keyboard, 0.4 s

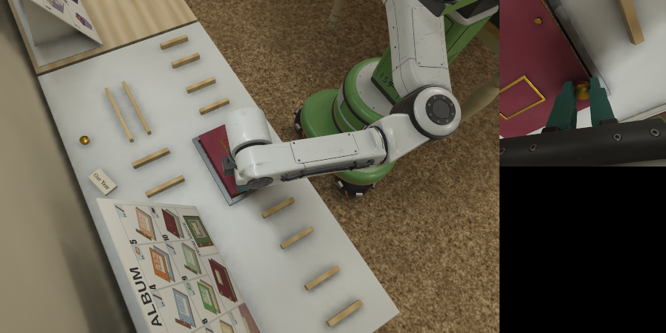R 27 721 302, -1 100 0, 18 0 -98, 21. Base. Camera 773, 6 90 43, 100 -6 0

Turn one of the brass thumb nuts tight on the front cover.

> e51 x21
